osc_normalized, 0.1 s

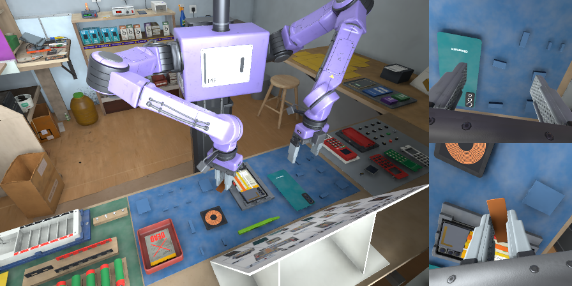R 479 -121 51, 1 0 -100, -76 -65 0, 21. L 467 166 90, 0 0 -100, -12 99 0, 88. Base. Camera 954 -294 618, -75 22 -62, 28 96 0

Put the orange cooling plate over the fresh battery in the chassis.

[-0.040, 0.059, 0.002, 0.001, -0.002, -0.124, 0.64, 0.000, 0.000, 0.000, 0.000, 0.000, 0.000, -0.88, 0.000, 0.000, 0.000]
